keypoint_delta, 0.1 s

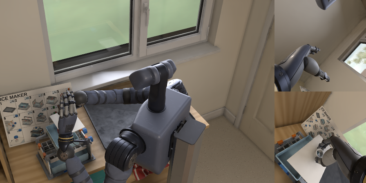R -333 1261 1278, -1 100 -1, -78 0 62, 28, tips 15 24 124, 24 66 126, 6 68 125, -10 42 56, -22 42 51. L -272 944 1068, -36 -47 81, -49 83 26, 96, tips 15 12 123, 21 -106 124, 4 -106 125, -13 -107 122, -28 -104 102. Base. Camera 1532, 2 64 77, 100 -3 0

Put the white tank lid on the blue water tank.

R477508475486500508509500489t503520495i498489497m500492497r500500500l500500500 L500500499500500501500500501 B500500500
